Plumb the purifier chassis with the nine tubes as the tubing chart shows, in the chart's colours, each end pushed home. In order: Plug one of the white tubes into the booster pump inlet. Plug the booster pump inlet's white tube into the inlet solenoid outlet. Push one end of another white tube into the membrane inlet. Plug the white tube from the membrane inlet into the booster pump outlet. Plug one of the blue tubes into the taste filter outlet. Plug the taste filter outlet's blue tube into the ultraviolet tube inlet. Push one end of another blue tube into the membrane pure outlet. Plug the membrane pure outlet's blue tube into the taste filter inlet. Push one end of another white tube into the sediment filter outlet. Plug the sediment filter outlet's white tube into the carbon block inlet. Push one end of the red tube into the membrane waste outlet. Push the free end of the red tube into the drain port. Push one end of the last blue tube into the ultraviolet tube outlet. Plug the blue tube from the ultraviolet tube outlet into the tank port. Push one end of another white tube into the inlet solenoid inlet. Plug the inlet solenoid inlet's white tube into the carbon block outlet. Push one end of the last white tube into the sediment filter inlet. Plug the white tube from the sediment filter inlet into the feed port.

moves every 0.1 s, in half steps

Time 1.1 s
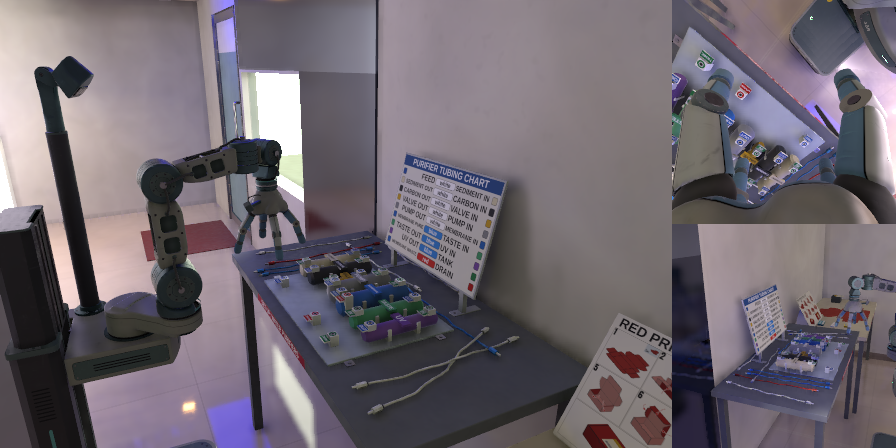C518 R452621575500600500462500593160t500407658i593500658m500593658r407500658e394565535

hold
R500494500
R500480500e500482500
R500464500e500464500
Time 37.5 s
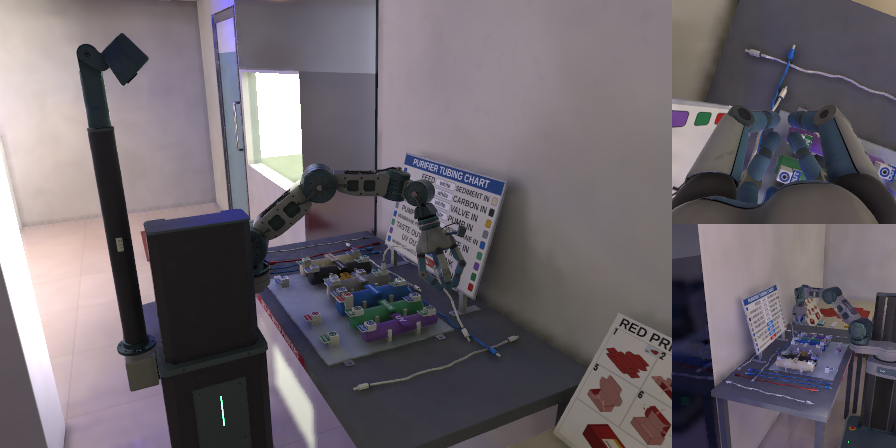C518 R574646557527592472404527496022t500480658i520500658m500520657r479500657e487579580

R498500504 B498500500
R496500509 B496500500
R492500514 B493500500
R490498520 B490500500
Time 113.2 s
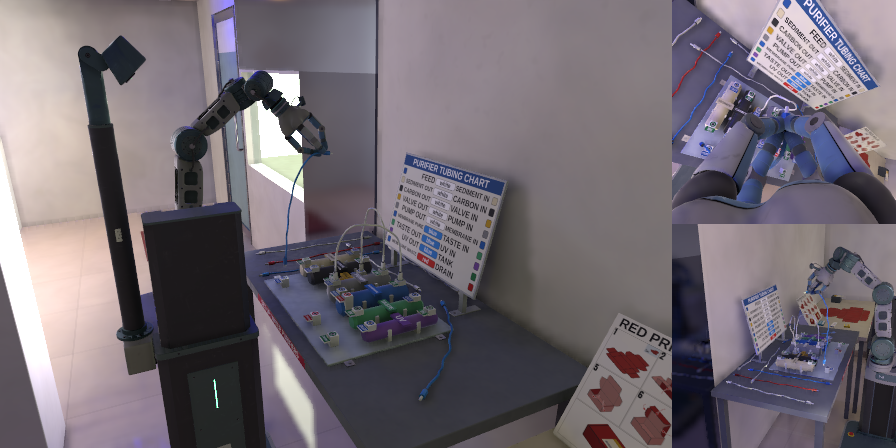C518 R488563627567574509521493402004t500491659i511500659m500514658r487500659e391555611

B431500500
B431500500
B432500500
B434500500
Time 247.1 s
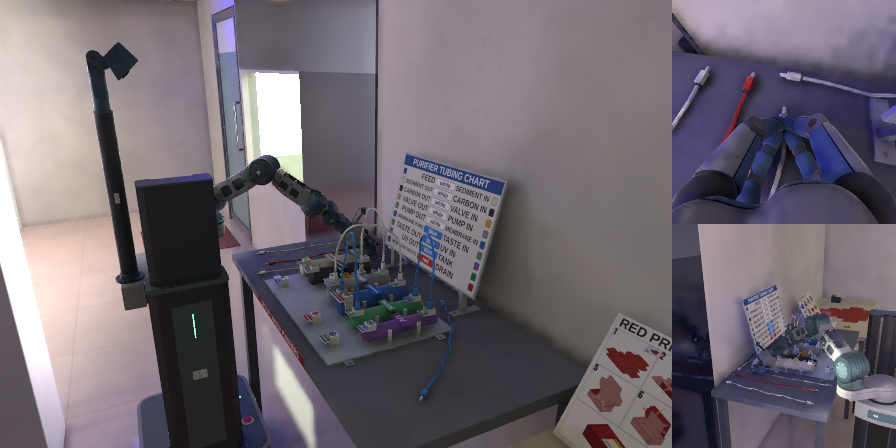C518 R530676702558570541501550413004t500491660i511500661m500514658r486500658e435590678

R497506501t500512494i486500492m500491496r509500496
R497492501498500499500i487500492
R496474500494500498500
R492446499478498489500
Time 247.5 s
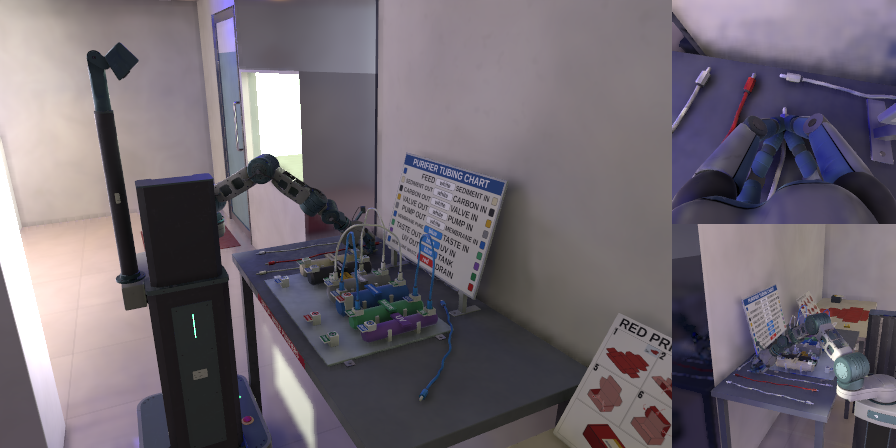C518 R529674702559570540501548413003t500492660i511500660m500514658r486500658e433588679

R486426497459498479500
R478418496442496477500
R471418493430494481500
R470424488422490484500
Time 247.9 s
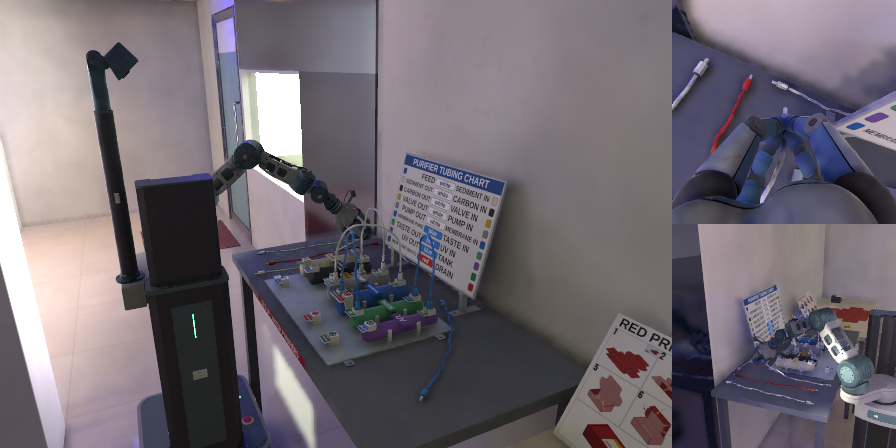C518 R525658700569571515510511401003t500492660i511500660m500514658r486500658e418576691

R468432487419488487500
R465440484418488491500
R464442481415486496500
R463446479415484502500
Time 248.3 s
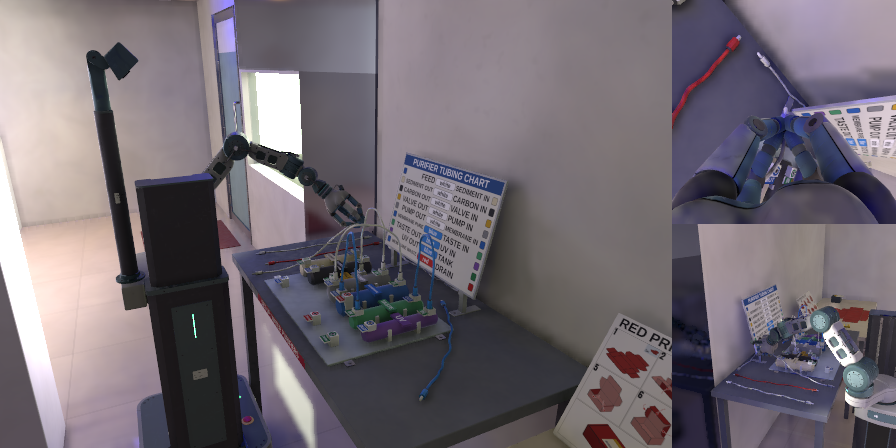C518 R518644696574565481519453414003t500492660i511500660m500514658r486500658e406572703

R461448474417482508500
R459452468421478515500
R455456462426476524500
R452460453433474533500
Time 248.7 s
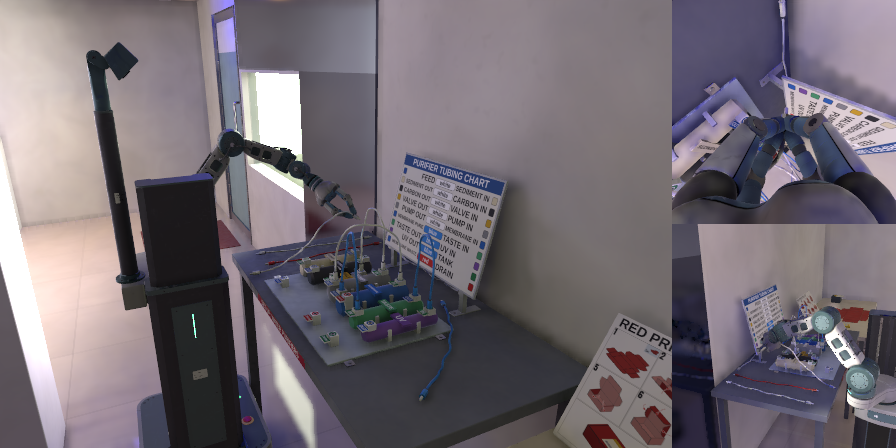C518 R510634689573555460538418457003t500492660i511500660m500514658r486500658e399569708

R453464445440474543500
R460470428452476550500
R476482421464480557500
R519508430479492558500
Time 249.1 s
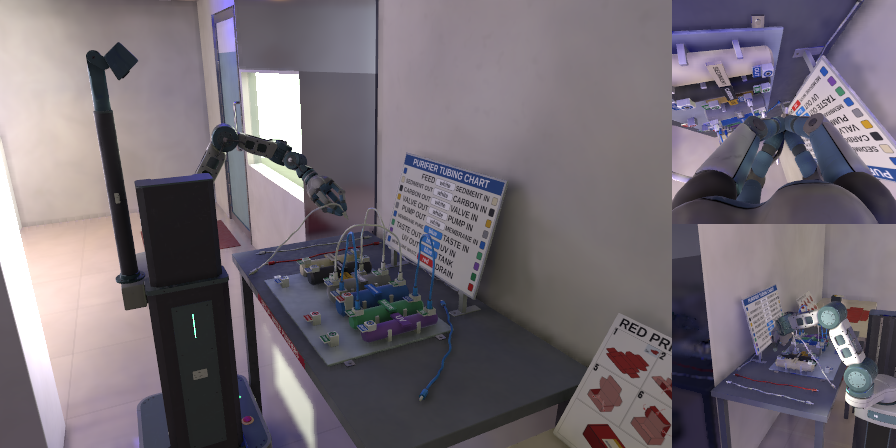C518 R501628675561562451570428496003t500492660i511500660m500514658r486500658e396564703

R562534452489504554500
R566558475496508542500
R545562490500506526500
R519546497501502513500
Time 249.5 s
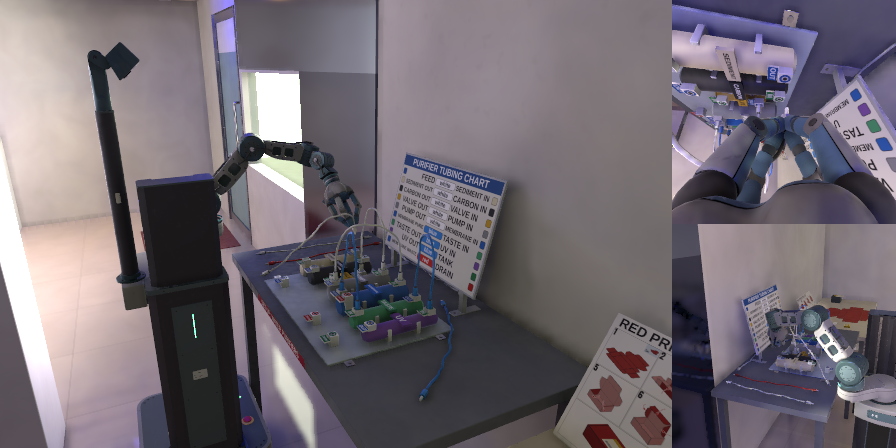C518 R512638668538576447588453496003t500492660i511500660m500514658r486500658e421574702

R509530499
R503516499
hold
hold
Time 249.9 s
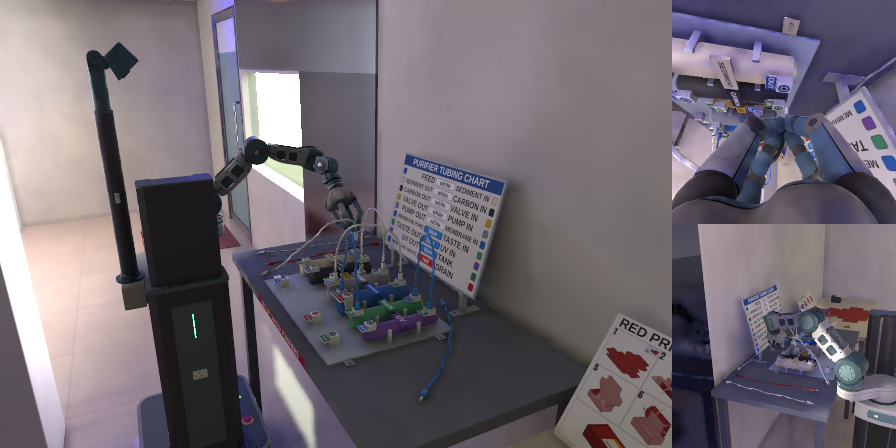C518 R513642668536577447589455496003t500492660i511500660m500514658r486500658e424576702

hold
R497492501
R494486500
R494486500
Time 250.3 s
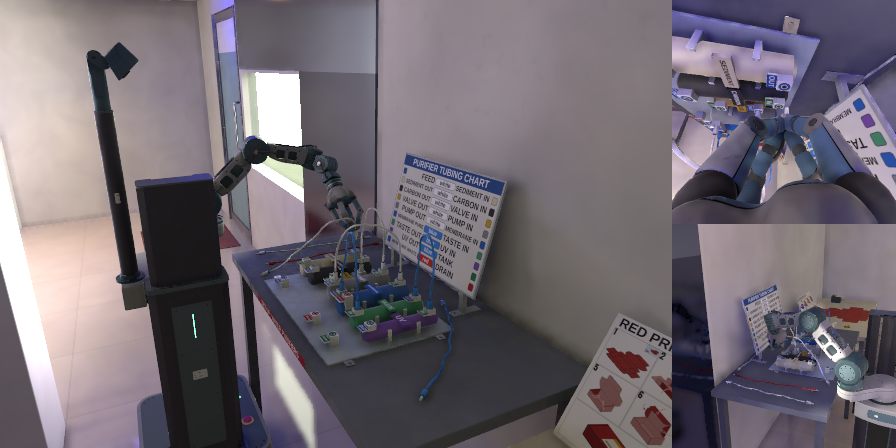C518 R512641668537577447589455496003t500492660i511500660m500514658r486500658e423575702

R494490500
R497494501
hold
hold
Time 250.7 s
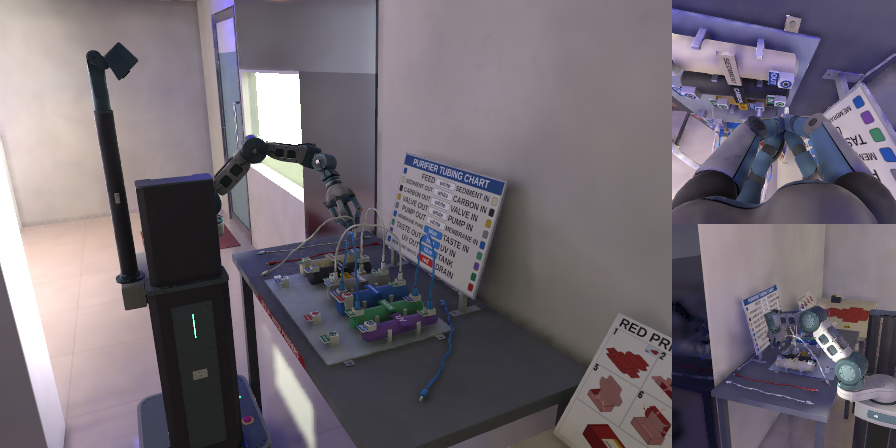C518 R511639668537577447589455496003t500492660i511500660m500514658r486500658e422575702

hold
R500502500499500502500
R500506500499500504500
R502510501499500504500
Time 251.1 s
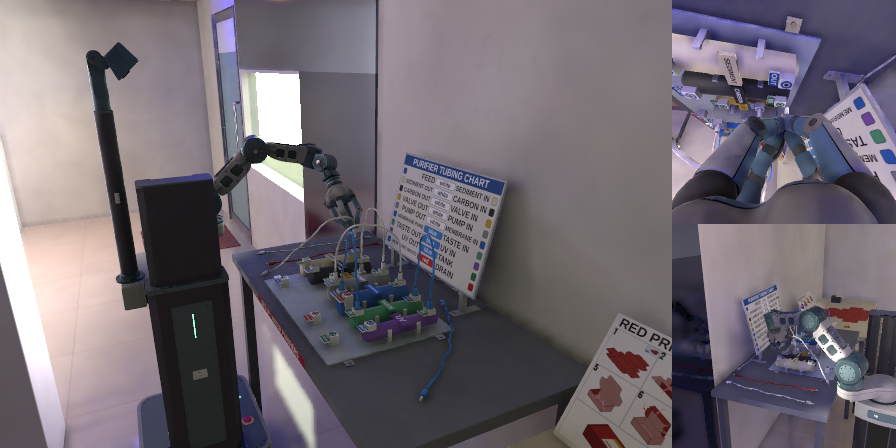C518 R512640668536577447590456496003t500492660i511500660m500514658r486500658e423575702

R502512501497500503500
R500512500497500503500
R502510501499500504500
R503510499499500504500
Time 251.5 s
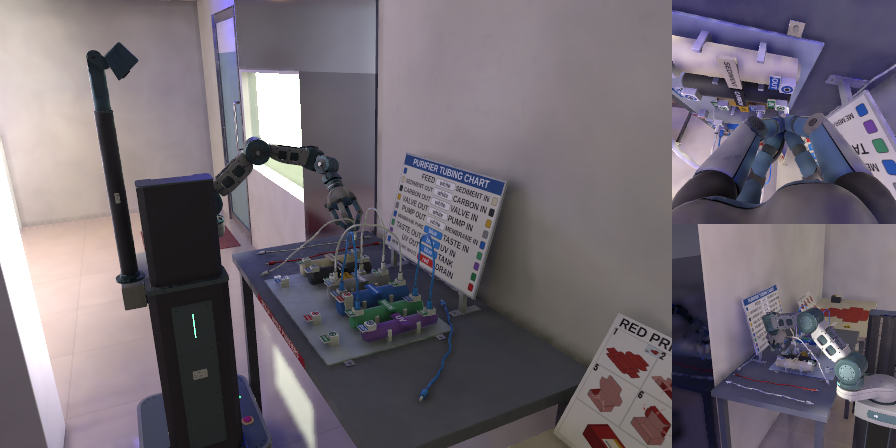C518 R512642668534577446591458497003t500492660i511500660m500514658r486500658e425577702

R503512499498500506500
R502512501
R502512501497500503500
R500510500497500503500
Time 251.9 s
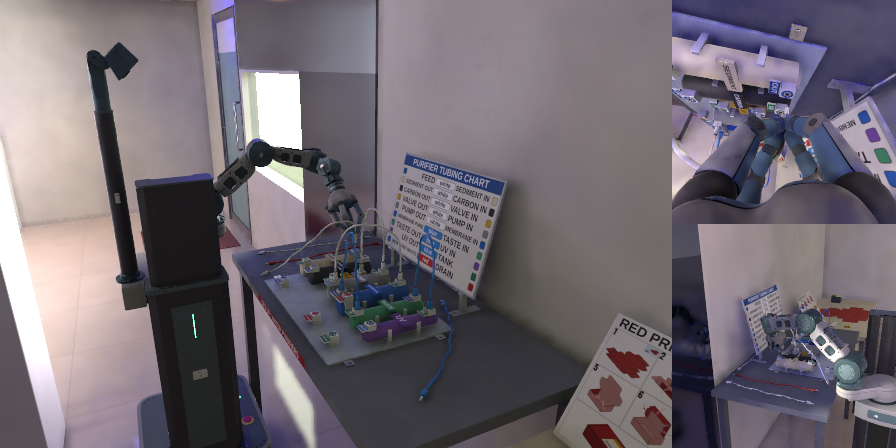C518 R512645668531577444592461498003t500492660i511500660m500514658r486500658e428579703

R502510501499500504500
R500510500499500504500
R500512500499500504500
R500512500499500504500
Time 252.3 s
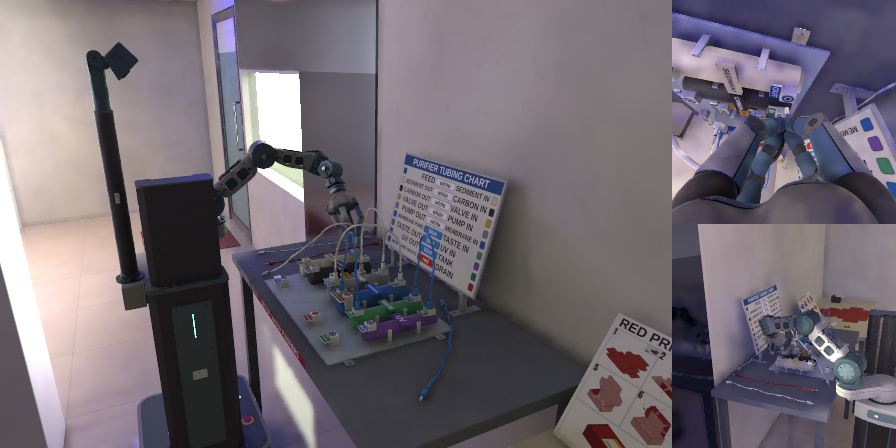C518 R512647668529577443593463498003t500492660i511500660m500514658r486500658e430581703

R500512500499500504500
R500510500499500504500
R500510500
R500512500
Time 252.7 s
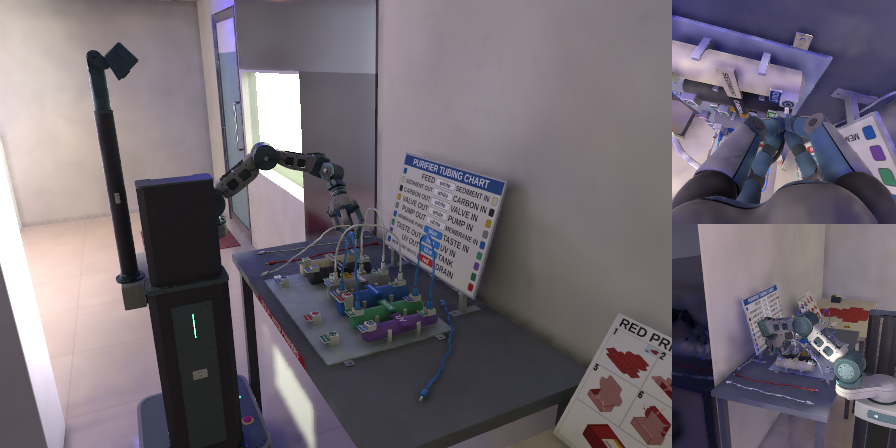C518 R512650668528577443594465499003t500492660i511500660m500514658r486500658e431582703

R499512502
R499510502
R500510500
R501512498
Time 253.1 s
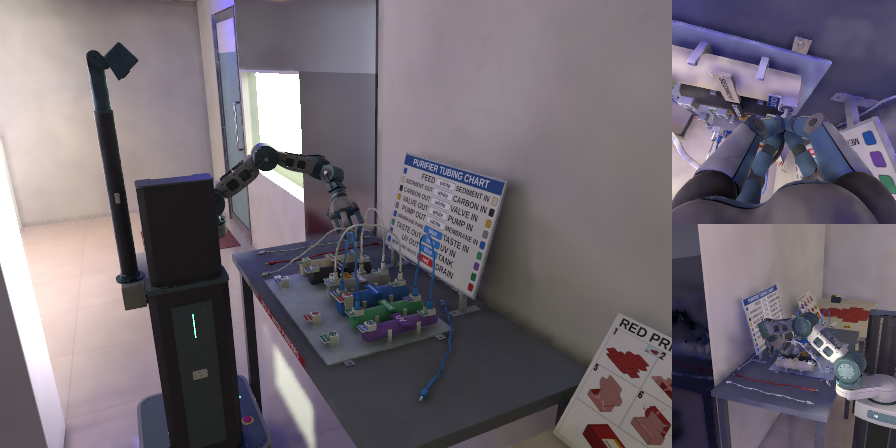C518 R513652668528577443594465499002t500492660i511500660m500514658r486500658e431583704

R500514500
R498514499
hold
R500498500
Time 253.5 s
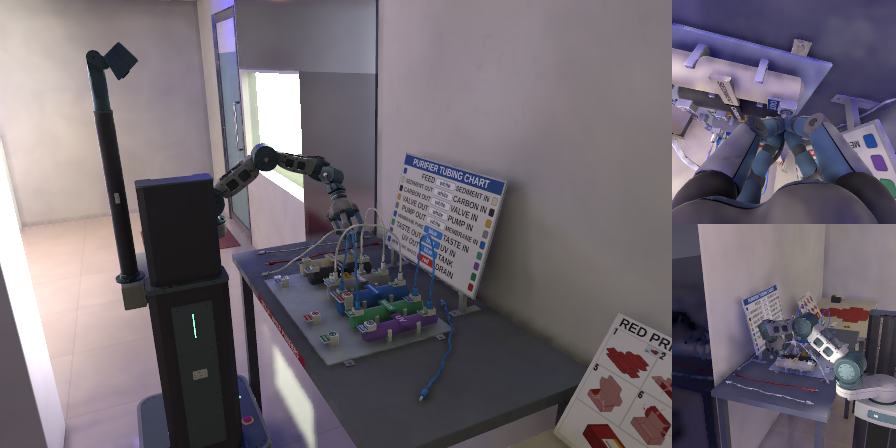C518 R512653668528577442594465499002t500492660i511500660m500514658r486500658e431583704

hold
hold
hold
hold
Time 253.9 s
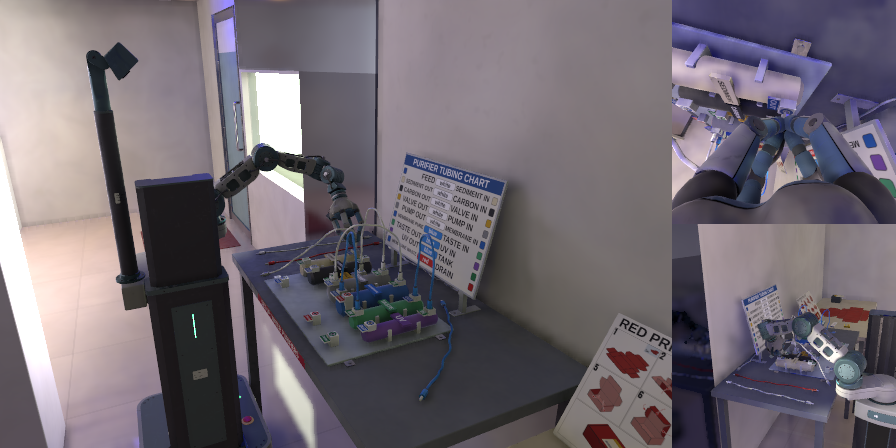C518 R513653668528577443594465499002t500492660i511500660m500514658r486500658e431583704

hold
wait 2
Rt500505496i492500495m500495497r505500497
Rt500495498i502500497m500502499r498500499
Rt500487499i509500498m500507500r493500500
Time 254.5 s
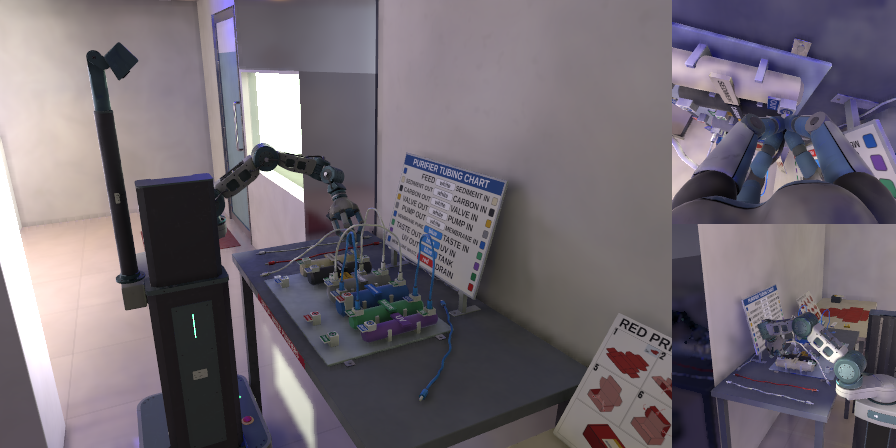C518 R513653668528577443594465499007t500490658i513500658m500515657r485500657e432583704

Rt500487499i510500499m500507500r492500500
Rm500507500r493500500
Ri504500500m500503500r495500500
Rr499500500
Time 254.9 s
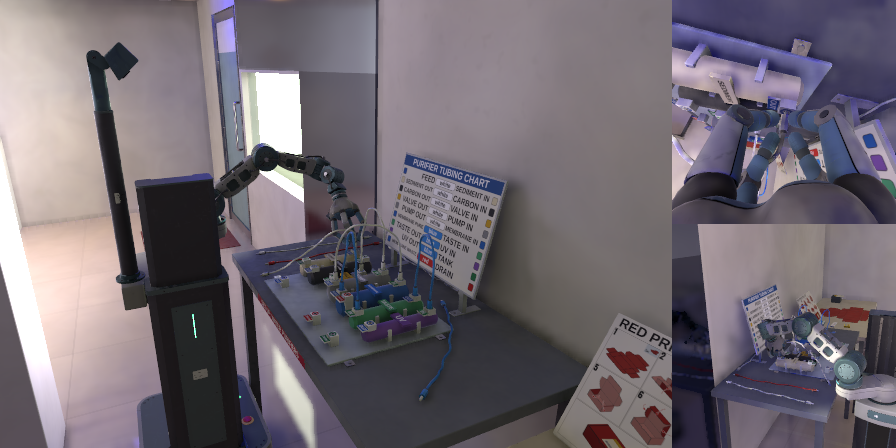C518 R513653668528577443594465499025t500478658i521500658m500522657r478500657e432583704

hold
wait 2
R498500499503500497500
R499498497507502494500
R502494494508502490500
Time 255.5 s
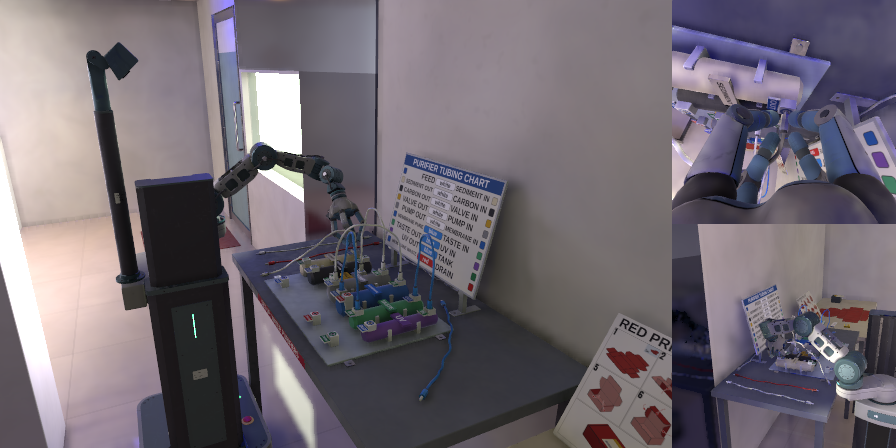C518 R513653668529578445593463497025t500478658i521500658m500522657r478500657e430582703

R506494491510500491500
R504496489510500491500
R507496488509500493500
R503498493506500496500
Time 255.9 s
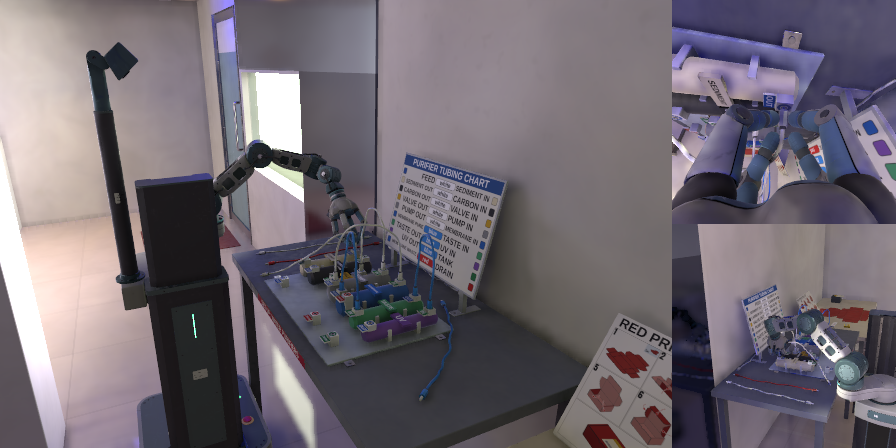C518 R514652666534580450590458494025t500478658i521500658m500522657r479500657e427579700

hold
hold
hold
hold
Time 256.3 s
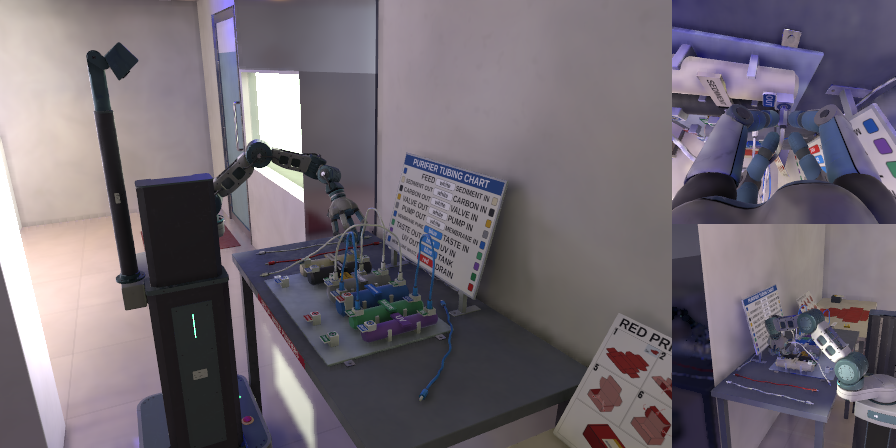C518 R514652666534580450590457494025t500478658i521500658m500522657r479500657e427579699

R500500500
hold
Rt500506500i494500500m500495500r504500501
hold
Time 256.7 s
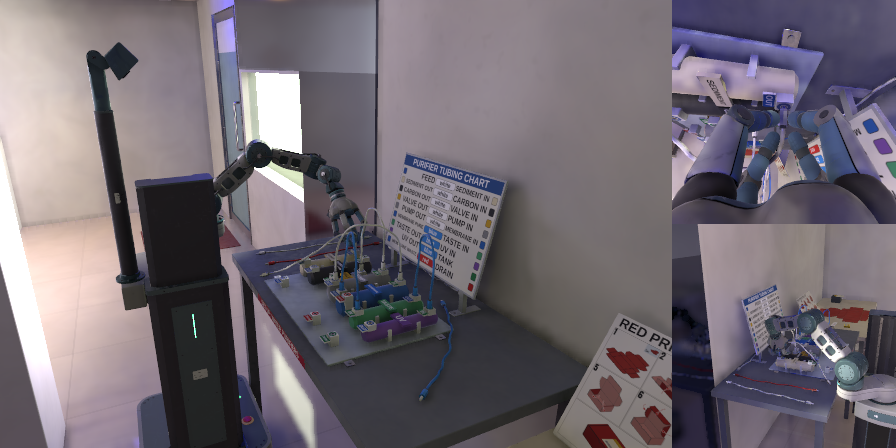C518 R514652666534580450590457494020t500481658i519500658m500520658r480500658e427579700

R503498499t500506500m500495500r505500500
Rt500506500i494500500m500495500r506500500
Rt500501499i499500499m500495500r506500499
R500500500i499500499m500495500r506500500
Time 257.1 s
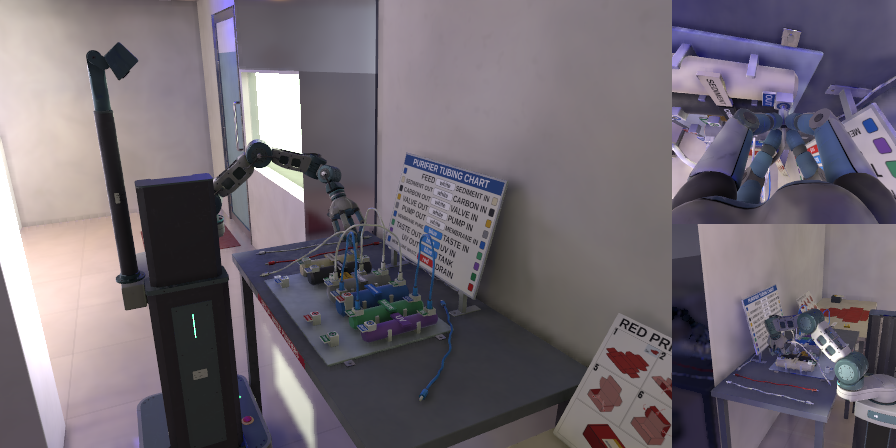C518 R514652666534580450590457494013t500484659i516500658m500515658r485500658e427579699

Rm500494500r507500500
Rm500494499r507500499
R500502500502500501500m500493499r502500499
Rt500506497i492500496m500489494r512500493
